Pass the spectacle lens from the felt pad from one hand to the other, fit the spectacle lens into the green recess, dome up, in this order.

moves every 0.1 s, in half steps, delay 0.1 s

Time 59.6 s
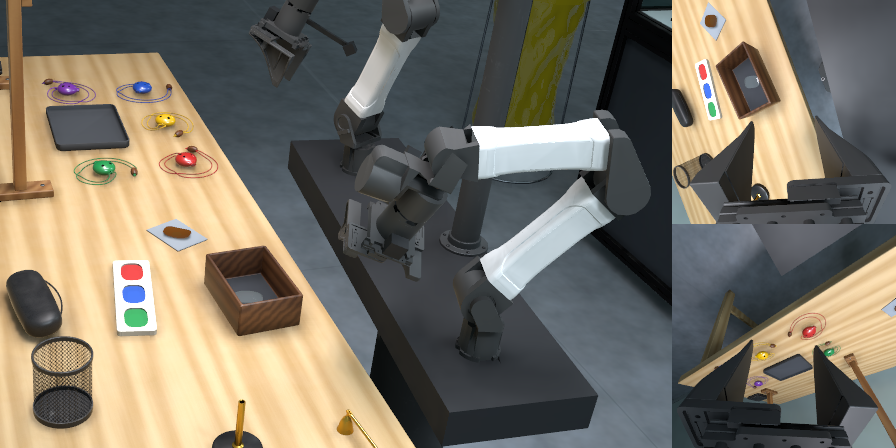C530 R499704748459591497471484406075 L535704596461586532592536515075

hold
R493506485503500499500
R481516459506500496496
R467526423507500492500
R451536392511502489497
R442544376511506487500
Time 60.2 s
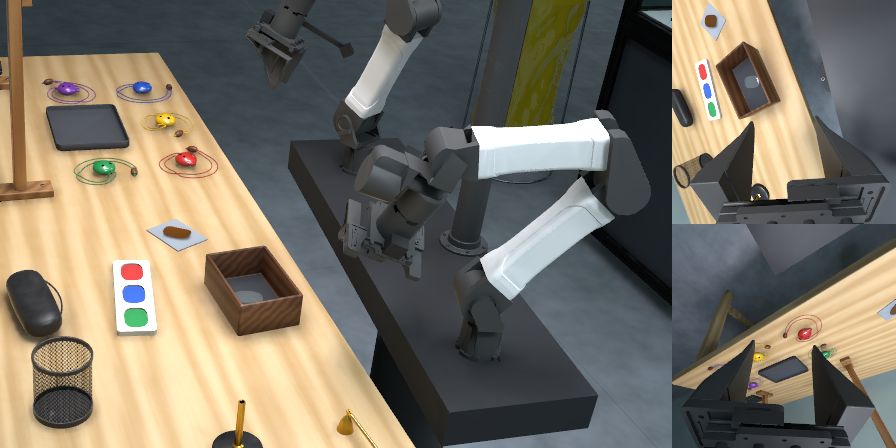C530 R497705743461592495475484404071 L535704596461586532592536515075

R434552369514512486497
R424550367515518493500
R412542365515522499500
R404538364516524508500
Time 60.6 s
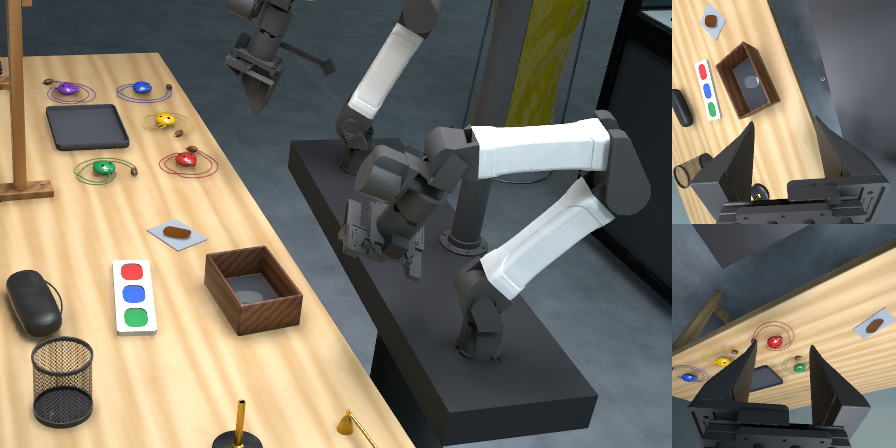C530 R489711721469595495484490402065 L535704596461586532592536515075

R399532364516524514495
R391528359515522523500
R386528353513520528497
R391532346510518531500
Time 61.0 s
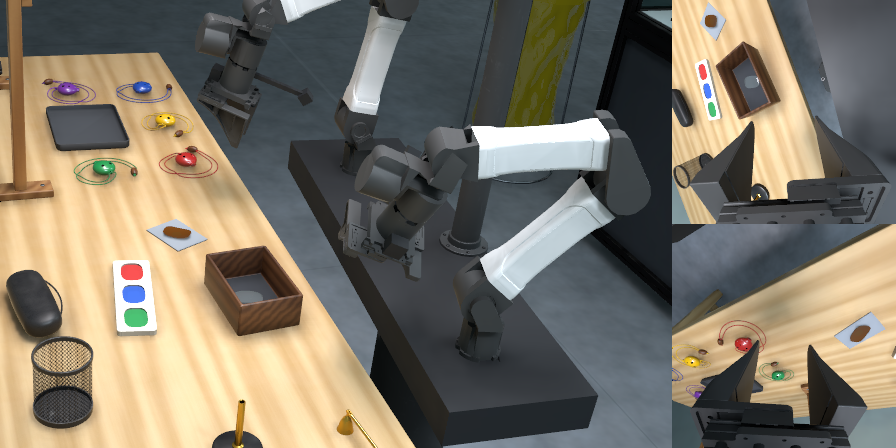C530 R478719696471596504483499401057 L535704596461586532592536515075

R398534340504516534500
R400534339501512537500
R403536338497510537497
R417548367496508533500
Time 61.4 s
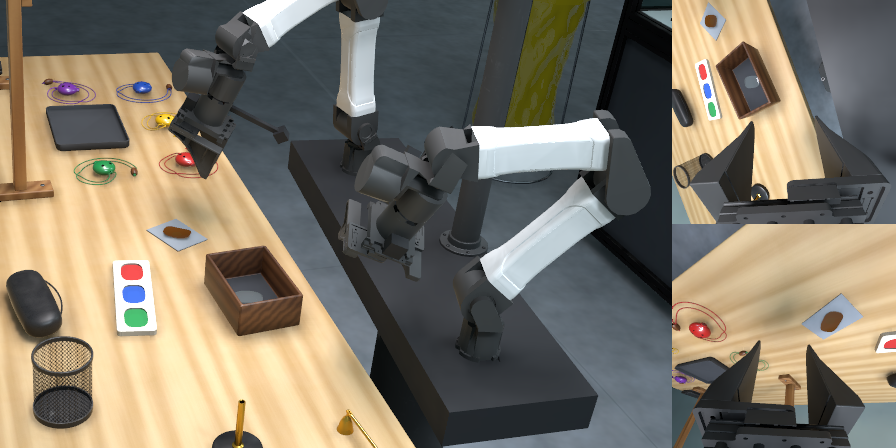C530 R469725676464593508483502401057 L535704596461586532592536515075

R438570409499508525500
R457578456500508517500
R464570489501506509500
R469552503
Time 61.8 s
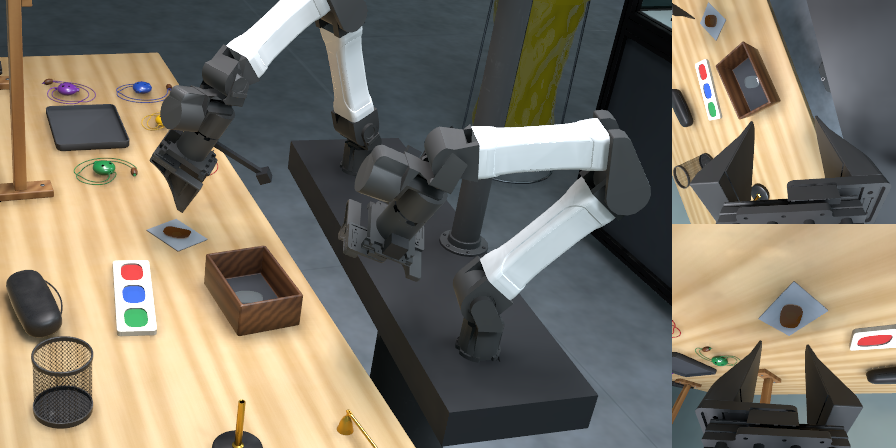C530 R461734660455589508483500401054 L535704596461586532592536515075

hold
R485518505
R491502497499502504500
R494496493499502504500
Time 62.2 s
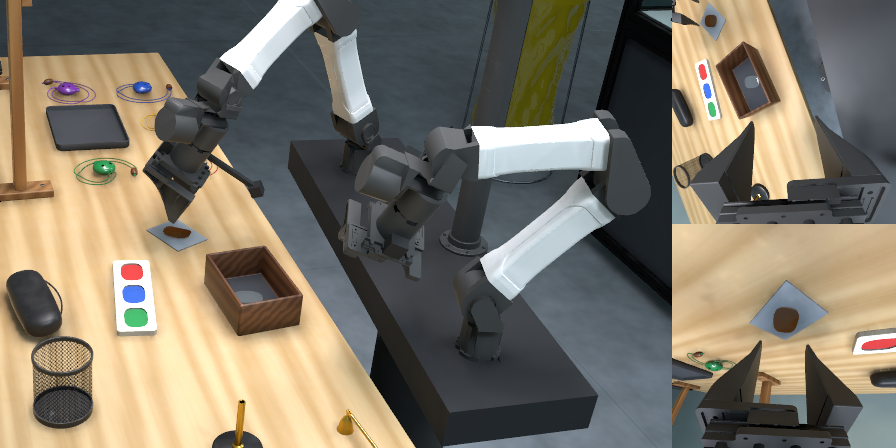C530 R458737659453588507482498402054 L535704596461586532592536515075

hold
R493496495
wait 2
R496514500499504502500
R500542506500506500500
R502560507
R504570508499508497500
R505570510
R502558507
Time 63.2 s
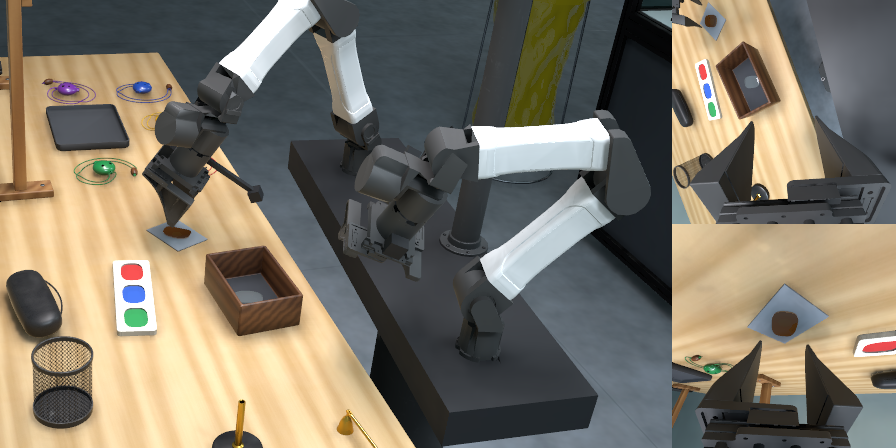C530 R458741660453588508481498402054 L535704596461586532592536515075

R497546503
R497544503
R499542504497506501500
hold
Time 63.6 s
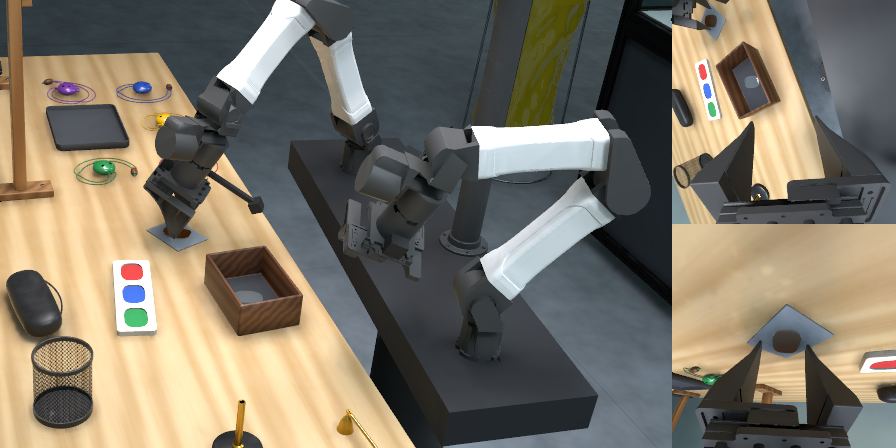C530 R459747660453588508480498402054 L535704596461586532592536515075

R499522502498504499500
R497506497497502501500
R496500494497500503500
hold
R496500494
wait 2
R493502497497504503500
R485508499494508504500
R485512501495510502500
R487518501
R489520500
R489520500497508501500
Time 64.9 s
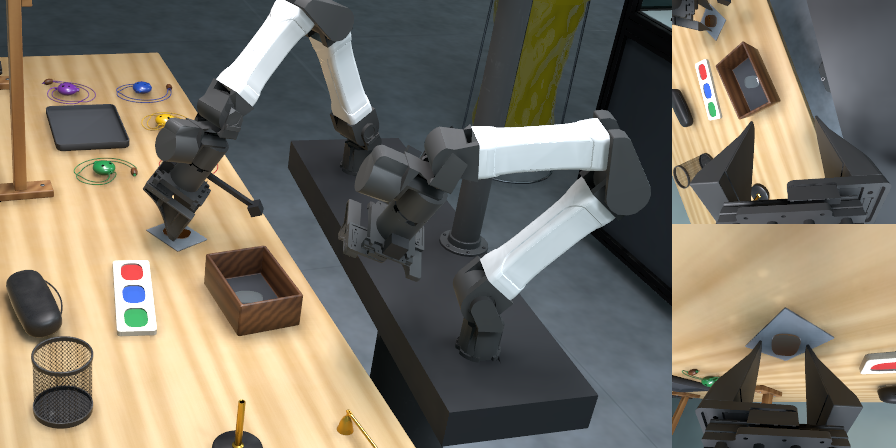C530 R459747660453588508479498402054 L535704596461586532592536515075

R492514499497506501500
R498504499499502502500
R499500497499500502500
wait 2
R498500499499500502497
hold
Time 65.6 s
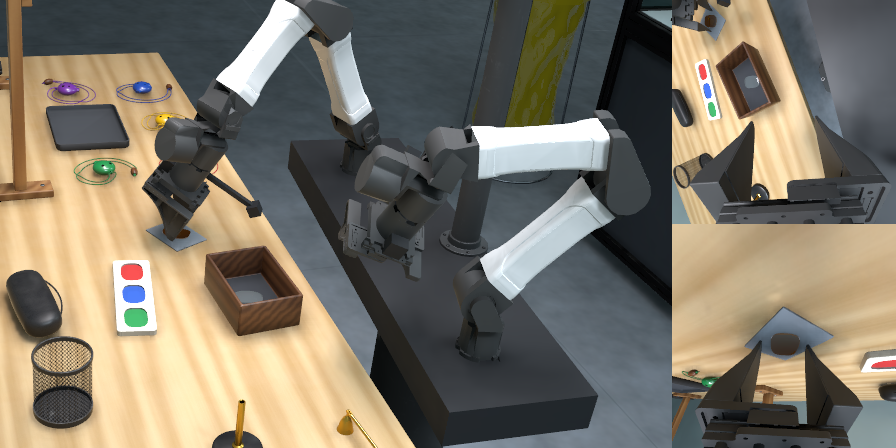C530 R458747660452588507479497402054 L535704596461586532592536515075

R498500499499500502497
hold
R498500499499500502497
hold
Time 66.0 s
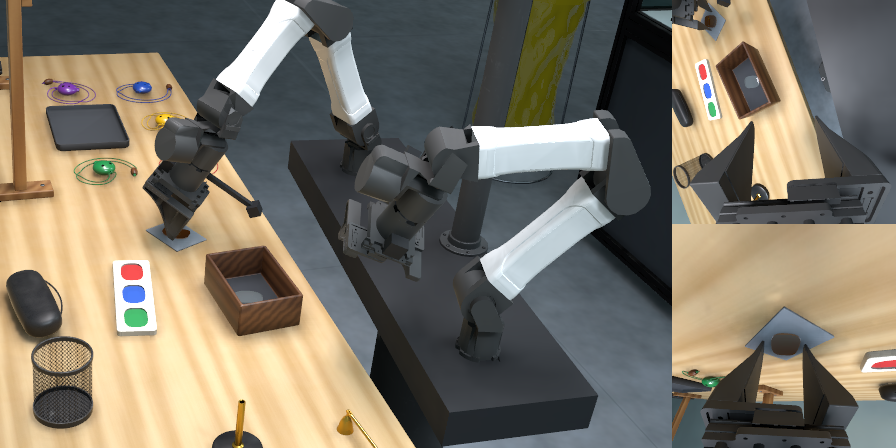C530 R458747660452588507479497402045 L535704596461586532592536515075

R498500499497500501497
hold
R498500499497500501497
hold
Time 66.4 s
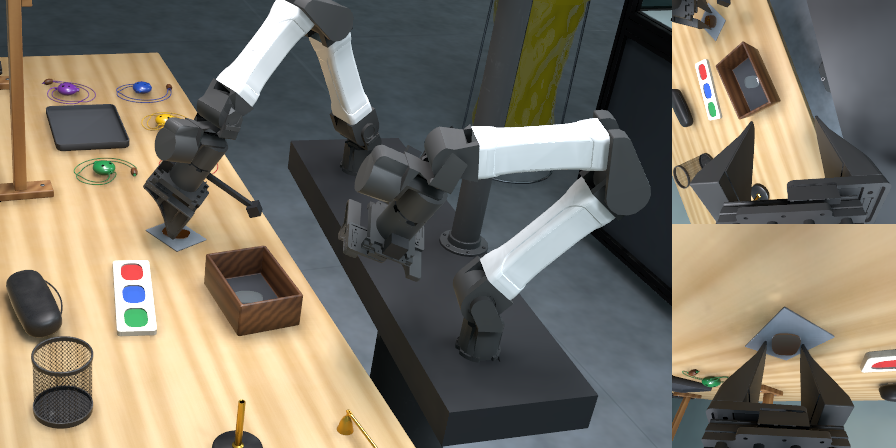C530 R458747660452588507479497402039 L535704596461586532592536515075

R499500497497500501497
hold
R499500497497500501497
hold
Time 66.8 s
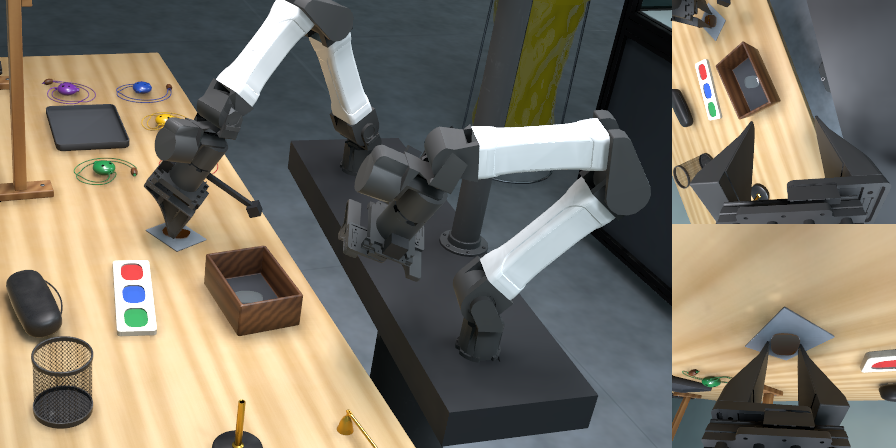C530 R458747660452588507479497402033 L535704596461586532592536515075

R498500499497500501497
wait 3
R497474497 L484502503495506513500
R496446494495500502500 L466504506491512529500
R497418490489502500500 L442500512488518544500
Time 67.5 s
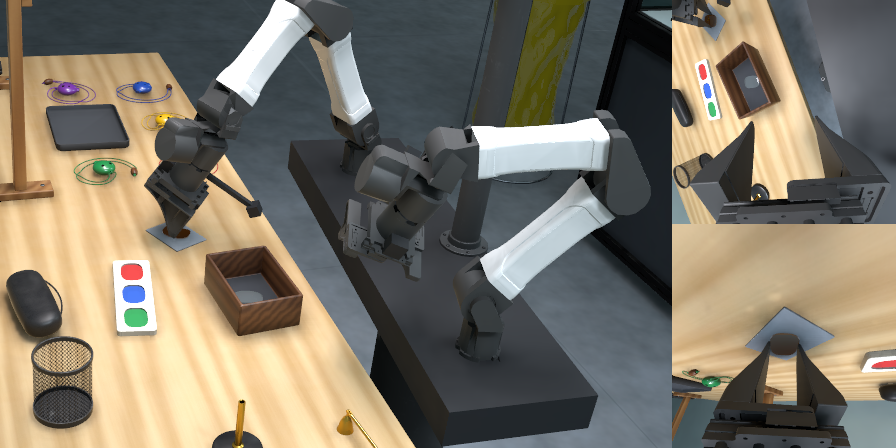C530 R458747660452588508479497402033 L535704596460586532592537514075

R502394484483506494500 L423500516486522559500
R506398466468508477500 L408494519486522567500
R517420453454512457500 L397490519485522574500
R532440448444514439500 L394484522484522577500
